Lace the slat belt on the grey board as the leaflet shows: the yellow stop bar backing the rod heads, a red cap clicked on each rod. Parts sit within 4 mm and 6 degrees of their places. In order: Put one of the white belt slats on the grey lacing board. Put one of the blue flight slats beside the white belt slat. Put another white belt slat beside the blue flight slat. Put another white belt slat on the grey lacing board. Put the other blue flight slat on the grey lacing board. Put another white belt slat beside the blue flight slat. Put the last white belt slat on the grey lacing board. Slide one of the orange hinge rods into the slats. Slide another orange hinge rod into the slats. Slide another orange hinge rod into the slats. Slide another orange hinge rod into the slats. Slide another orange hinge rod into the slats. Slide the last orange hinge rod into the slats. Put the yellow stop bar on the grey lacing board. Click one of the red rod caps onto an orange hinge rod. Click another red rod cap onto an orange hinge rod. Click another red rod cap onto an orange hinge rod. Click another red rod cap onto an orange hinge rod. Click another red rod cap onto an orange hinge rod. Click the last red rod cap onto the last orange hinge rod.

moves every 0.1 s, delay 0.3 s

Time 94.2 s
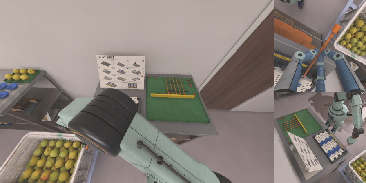C552 R421663291500600500400500506001t500488647i505504646m494505645e484545270 E502553

hold
R500500508
R500500516
R501500521
R501500522
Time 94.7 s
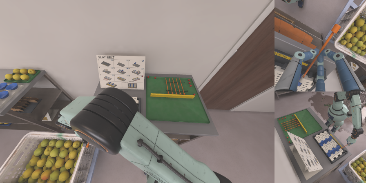C552 R421663292500600500400500506001t500488647i505504646m494505645e484545271 E502553

R501500522
R501500522
R501500521
R501500519
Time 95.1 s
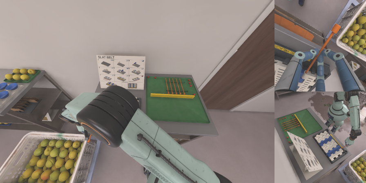C552 R422663302500600500400500506001t500488647i505504646m494505645e485548275 E502553

R501500512
hold
hold
hold
